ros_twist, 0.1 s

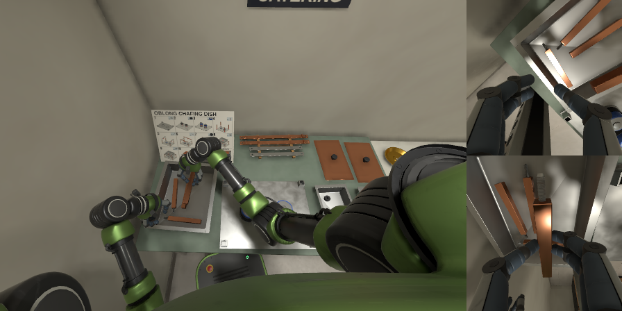R 482 84 162, -19 20 -96, -32 -94 -13, 14, tips 0 -14 144, 12 17 146, -12 16 147. L 350 215 198, 0 1 -100, 50 -87 -1, 29, tips 0 23 145, 12 -23 147, -12 -23 147. Base. Camera 100 -17 930, 51 -13 -85, -25 -97 0

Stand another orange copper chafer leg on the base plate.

right_twist: {linear: {x: 0.006, y: -0.005, z: -0.003}, angular: {x: 0.00, y: 0.00, z: 0.00}}
right_gripper: {position: 0.000}
right_thumb: {thumb_x: 0.000, thumb_y: 0.000, thumb_z: 0.000}
right_index: {index_x: 0.000, index_y: 0.000, index_z: 0.000}
right_middle: {middle_x: 0.000, middle_y: 0.000, middle_z: 0.000}
left_twist: {linear: {x: 0.006, y: -0.005, z: -0.001}, angular: {x: 0.00, y: 0.00, z: 0.00}}
left_gripper: {position: 0.029}
left_thumb: {thumb_x: 0.000, thumb_y: 0.000, thumb_z: 0.000}
left_index: {index_x: 0.000, index_y: 0.000, index_z: 0.000}
left_middle: {middle_x: 0.000, middle_y: 0.000, middle_z: 0.000}
cmd_vel: {linear: {x: -0.047, y: 0.036}, angular: {z: -0.18}}
